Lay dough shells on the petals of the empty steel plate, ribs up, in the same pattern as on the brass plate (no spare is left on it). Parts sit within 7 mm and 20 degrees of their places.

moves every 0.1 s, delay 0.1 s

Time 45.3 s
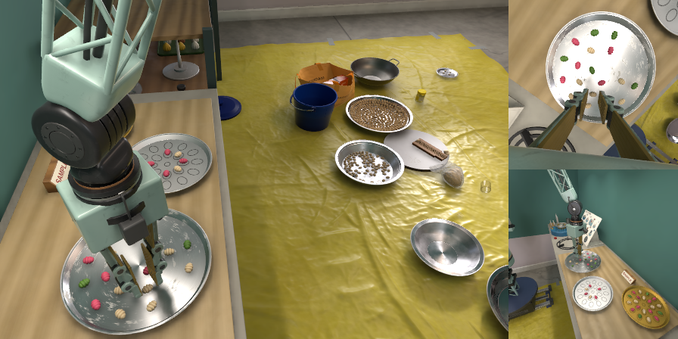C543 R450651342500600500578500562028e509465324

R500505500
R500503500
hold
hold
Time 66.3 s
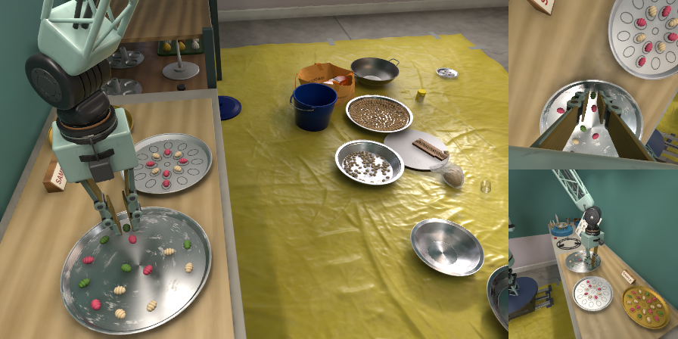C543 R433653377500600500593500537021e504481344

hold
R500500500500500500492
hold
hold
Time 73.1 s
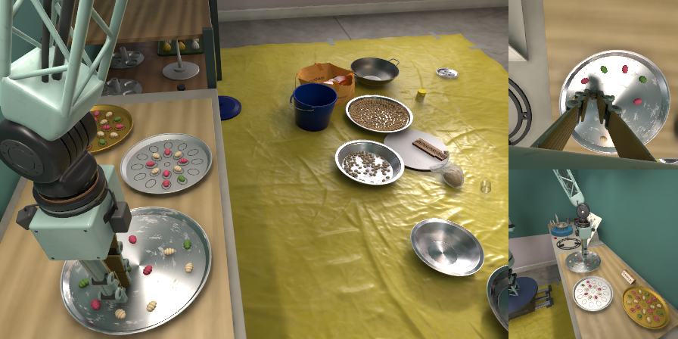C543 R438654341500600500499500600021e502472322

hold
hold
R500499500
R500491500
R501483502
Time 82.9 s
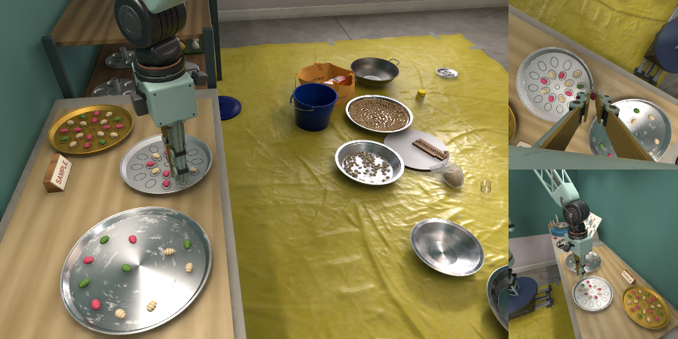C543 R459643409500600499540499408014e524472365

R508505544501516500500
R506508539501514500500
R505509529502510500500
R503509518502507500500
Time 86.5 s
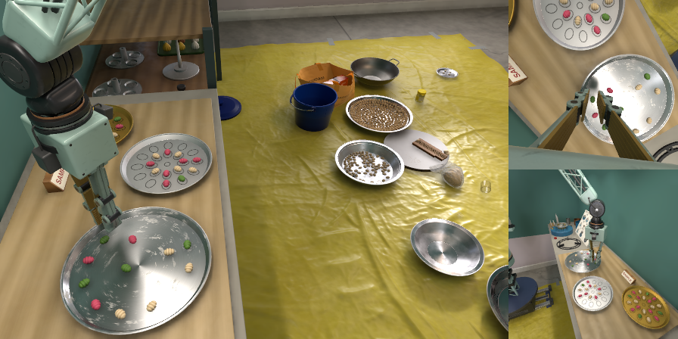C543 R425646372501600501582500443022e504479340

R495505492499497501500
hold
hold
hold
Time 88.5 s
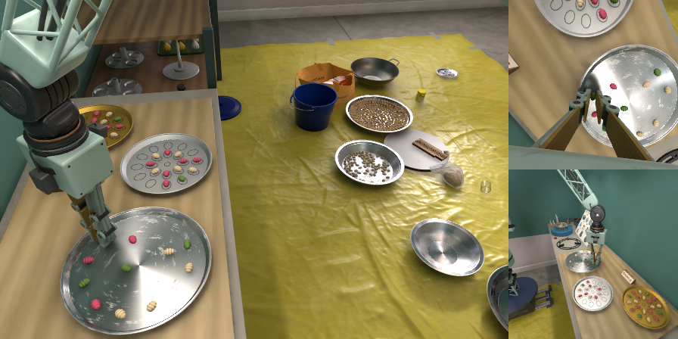C543 R423650370500600500584500446014e501483338

R511481522499503500500
R517486534499505500500
R521490542500506500500
R524494547500506500500
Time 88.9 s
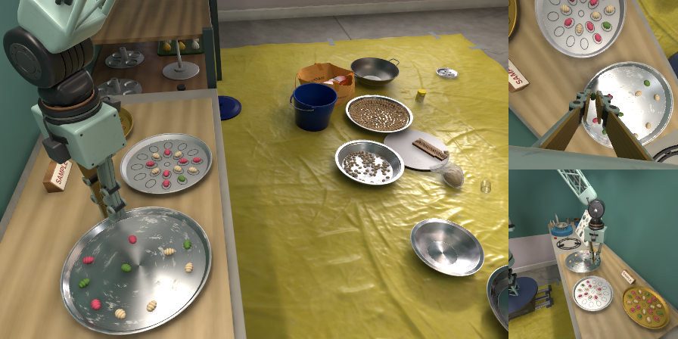C543 R429644381500600500581500441014e506479343

R525497549500507500500
R526500550500507499500
R526500550500507499500
R525500550501507499500
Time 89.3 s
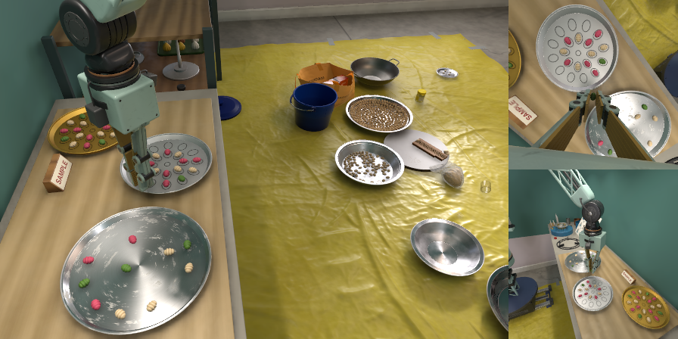C543 R440643402500600499574499433014e513478356

R525500549501506500500
R525501549501506500500
R525502549502507500500
R523505545502506499500
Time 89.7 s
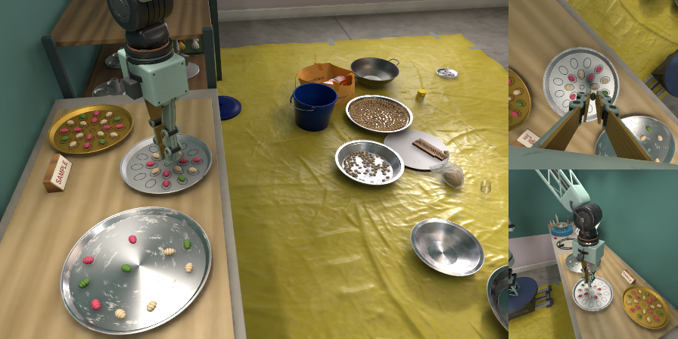C543 R453643426499600499566500425014e522480372

R521508540501505499500
R515509530501504500500
R510509518501503500500
R504504508
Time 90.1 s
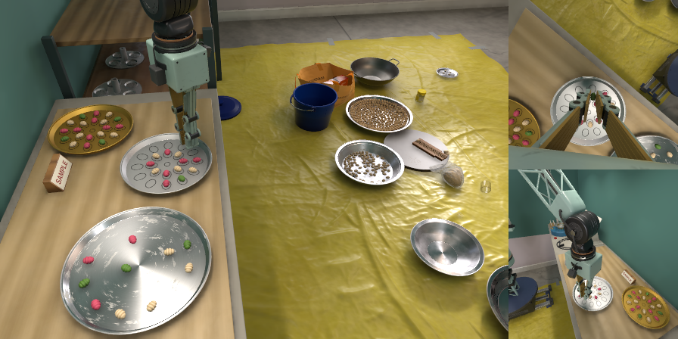C543 R459647439500600498562499421014e526484380

hold
hold
hold
hold
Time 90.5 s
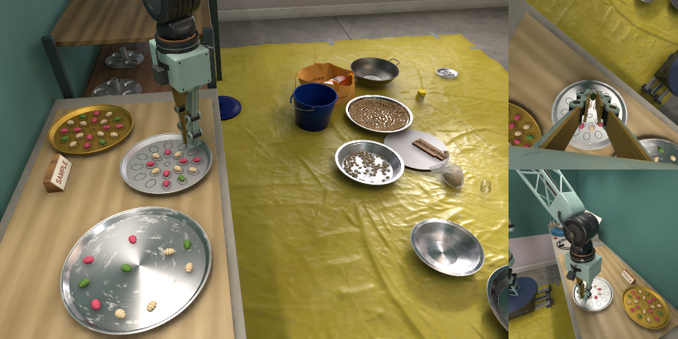C543 R460647440500600499561500421014e526485381

hold
R500509500
R500516500
R500517500
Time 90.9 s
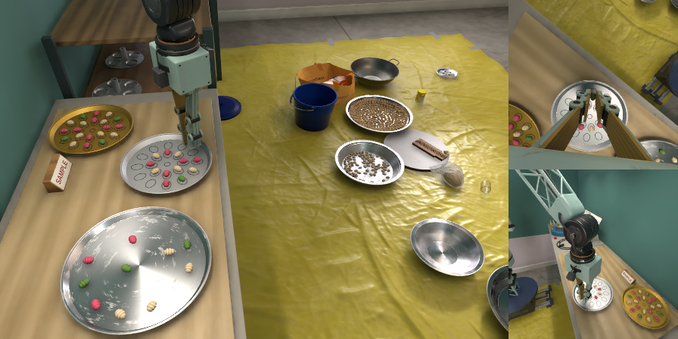C543 R460650440500600500561500421014e526486381

R500510500
R500505500
R500503500501500500507
R500501500
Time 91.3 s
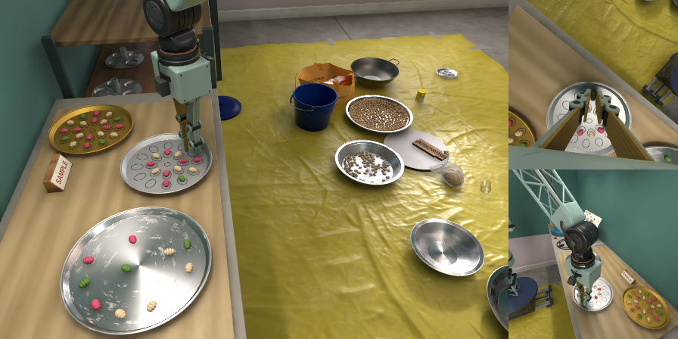C543 R460654440500600500561500421014e524489382

hold
hold
R500499500
R500491500
R500483498
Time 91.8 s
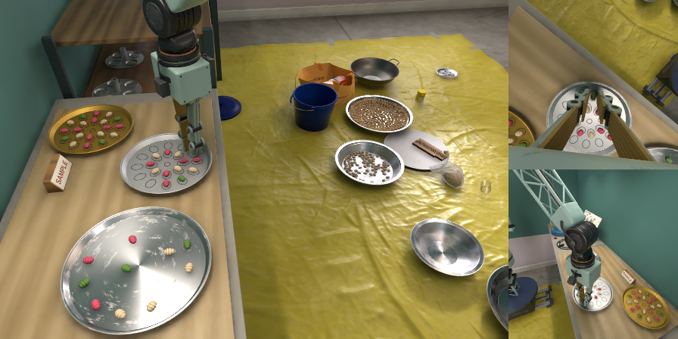C543 R460654440500600500561500421021e524488381

R501479489500497500500
R502482477499494500500
R504486464499491500500
R505489455500488500500
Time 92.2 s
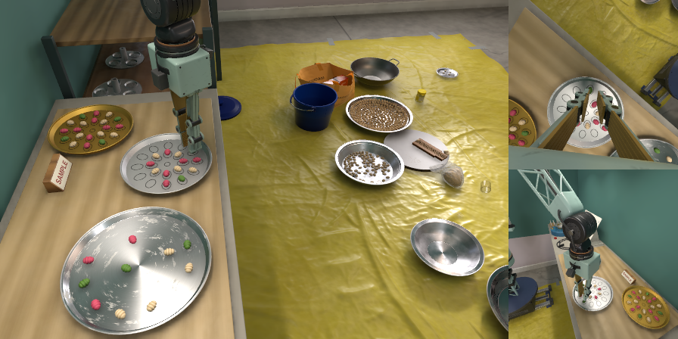C543 R460646433499600500566501425021e526479375

R505494449500486499500
R505497447499486499500
R505499447499486499500
R506499447499486499500
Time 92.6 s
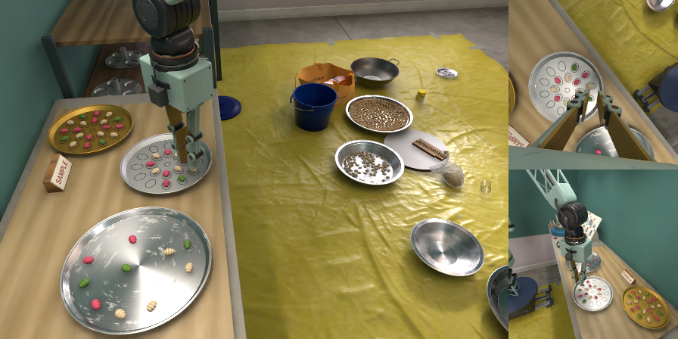C543 R462643414499600501578502438021e526470366

R506500446498486498500
R505501447498486498500
R505500447498486499500
R506500447498486499500
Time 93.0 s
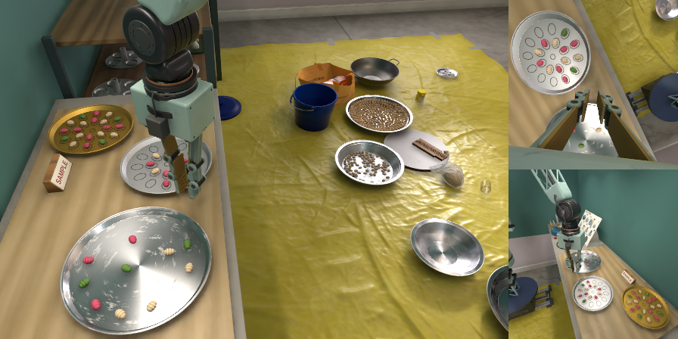C543 R465643388499600502591501458021e523461350

R506500447498486499500
R505503448498486499500
R504505451498487499500
R504507457498489499500
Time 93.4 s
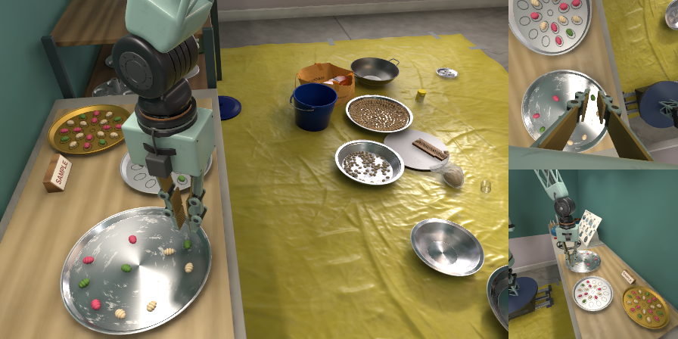C543 R467644368499600501597501476021e522458340

R503509469498492499500
R502509480498495500500
R501506491
R501502497499499500500
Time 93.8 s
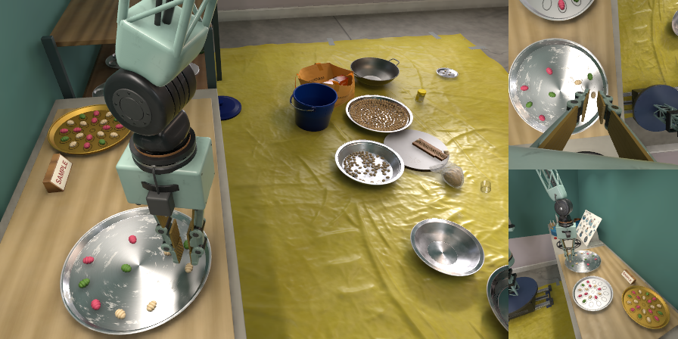C543 R468647354500600501599500488021e518457332

hold
hold
R500509501
R500516500
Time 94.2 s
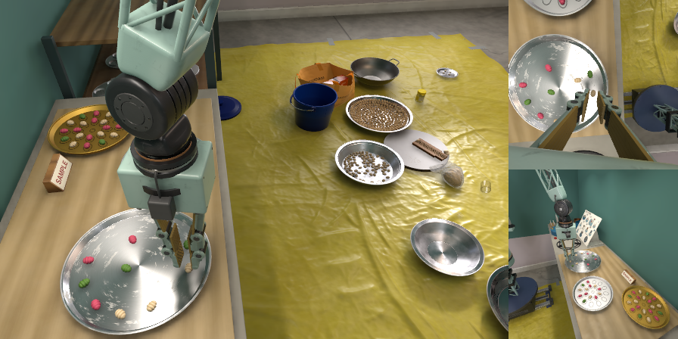C543 R468647353500600500599500489021e518458332

R499516500
R500510499
R500506500
R500503500
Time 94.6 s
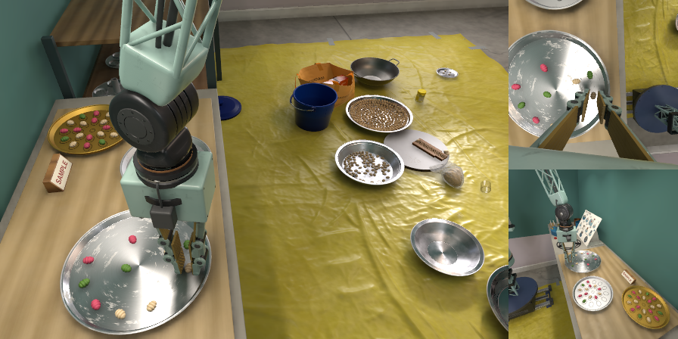C543 R468653353500600500599500489021e515462334

hold
R500500500500501500493
hold
hold
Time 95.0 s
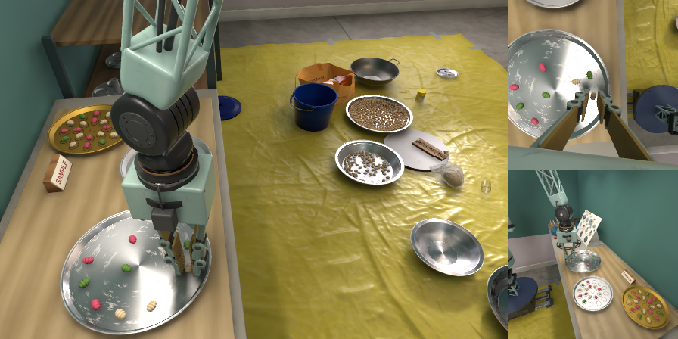C543 R468654353500600500599500488021e514463334

hold
R500499500
R500491500
R500483501
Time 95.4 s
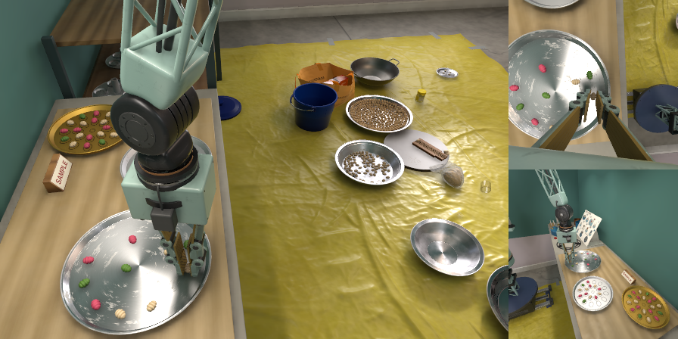C543 R468654353500600500599500488014e515461333

R499479510
R496482522500501500500
R494486535499503499500
R492490543500504499500
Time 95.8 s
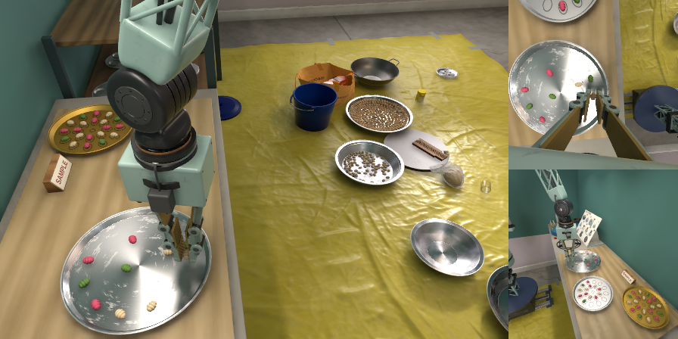C543 R468646357500600500599500488014e519458335

R491496548500504500500
R491498549501504501500
R491499551501505500500
R491500550501505500500
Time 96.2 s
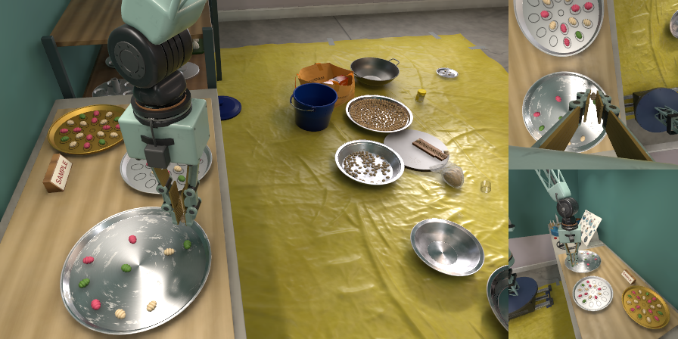C543 R464643377500600499598500482014e522461346

R491501550501504501500
R491501550502504501500
R491501550502504501500
R491501551502504501500
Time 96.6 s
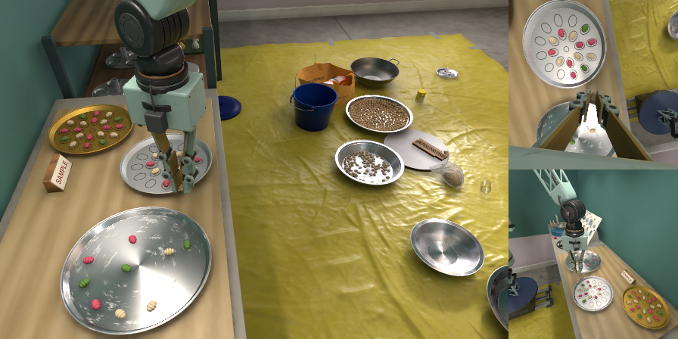C543 R460643402500600498597499475014e523470361

R491501551502505501500
R491501550502505500500
R491501550502504500500
R491503550502504501500
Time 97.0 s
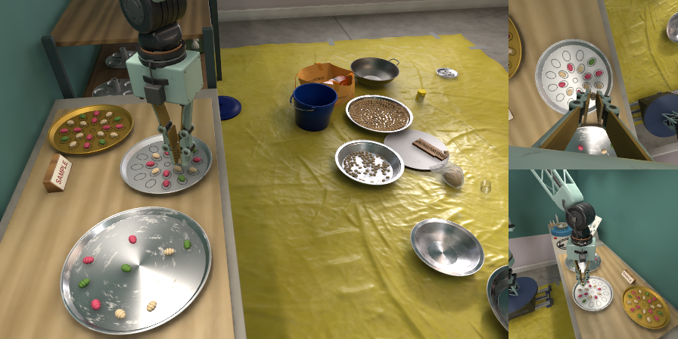C543 R456643423501600498595498468014e523480372

R491506546502504502500
R493509540502504501500
R495509529
R496509519502501501500
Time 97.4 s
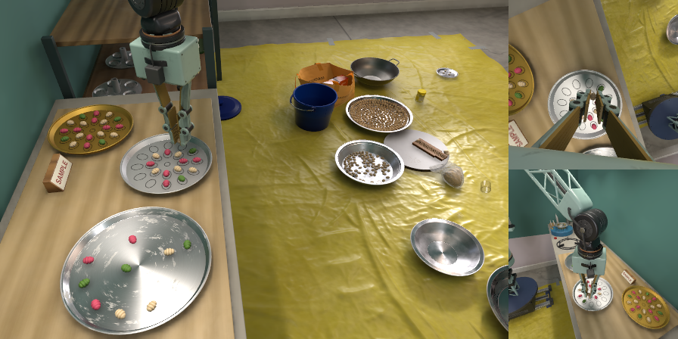C543 R453645441501600498593498463014e523489380

R498506509
hold
hold
hold
